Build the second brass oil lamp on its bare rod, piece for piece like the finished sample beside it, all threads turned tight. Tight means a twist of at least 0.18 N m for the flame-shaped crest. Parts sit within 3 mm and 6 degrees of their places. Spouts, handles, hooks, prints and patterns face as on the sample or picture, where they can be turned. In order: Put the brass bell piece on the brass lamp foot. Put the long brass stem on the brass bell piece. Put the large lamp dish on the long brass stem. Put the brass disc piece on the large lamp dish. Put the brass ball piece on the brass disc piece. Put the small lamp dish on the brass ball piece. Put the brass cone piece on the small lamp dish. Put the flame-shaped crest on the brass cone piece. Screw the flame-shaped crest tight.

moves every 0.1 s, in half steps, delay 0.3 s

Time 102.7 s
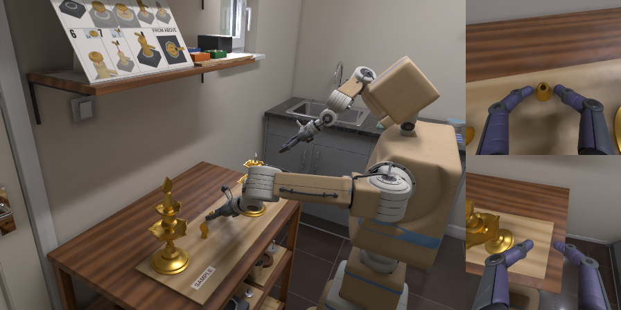C524 R564634570434571525535500594032t500475646i500524646e643560587 L491684513439562550563500578033t500526646i500476646e528604433

Lt500496500i500505500
Lt500496500i500502500
Lt500492497i500514495
Lt500483493i500527487
Lt500476488i500537479
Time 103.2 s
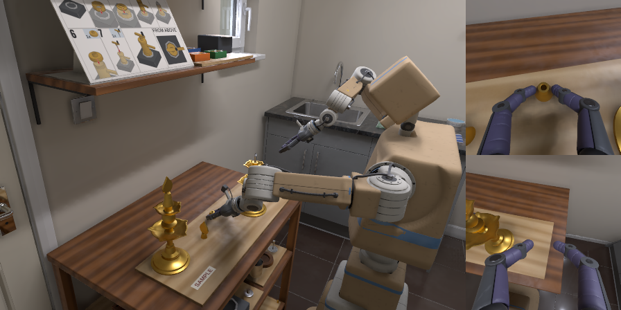C524 R564634570434571525535500594032t500475646i500524646e643560587 L491684513439562550563500578024t500521646i500481647e528604433

L503498497
Lt500475488i500537479
Lt500475488i500538478
hold
Lt500474487i500539476
